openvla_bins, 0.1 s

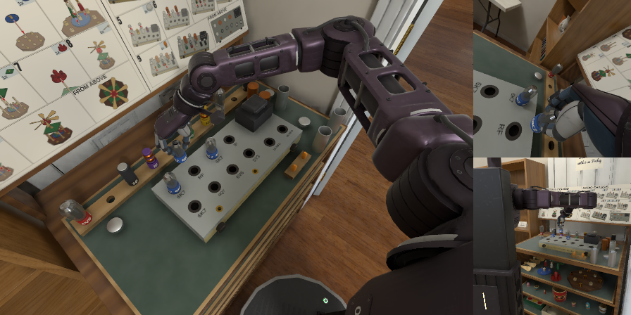R -144 -23 584, 0 56 83, -92 33 -22, 20, tips 13 22 104, 19 54 106, 5 55 105, -8 35 47, -18 35 43. Base. Camera 614, -1 -56 -83

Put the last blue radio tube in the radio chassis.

134 136 120 128 120 116 14 128 128 128 128 128 128 128 128 128 128 128 128 128 128 128 128 128 128
